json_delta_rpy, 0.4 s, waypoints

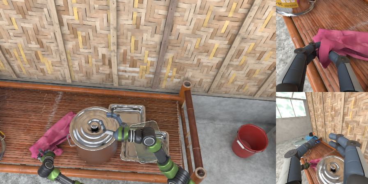R 450 495 695, 59 81 4, 81 -59 0, 35, tips 0 -27 146, 12 26 147, -12 26 146. L 467 956 115, 42 62 -67, 83 -56 0, 0, tips 0 5 146, 12 -7 148, -12 -7 147. Camera -176 384 1783, 60 -3 -80, 4 -100 7

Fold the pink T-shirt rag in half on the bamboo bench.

{"right": {"position": {"x": 0.1, "y": 0.1, "z": -0.4}, "thumb": {"thumb_x": 0.0, "thumb_y": 0.3, "thumb_z": -0.1}, "index": {"index_x": 0.0, "index_y": 0.7, "index_z": -0.3}, "middle": {"middle_x": 0.0, "middle_y": 0.3, "middle_z": 0.4}}, "left": {"position": {"x": -17.1, "y": -29.4, "z": -34.3}, "thumb": {"thumb_x": 0.0, "thumb_y": -16.0, "thumb_z": -8.0}, "index": {"index_x": 0.0, "index_y": 14.3, "index_z": -6.9}, "middle": {"middle_x": 0.0, "middle_y": 13.1, "middle_z": -6.1}}}
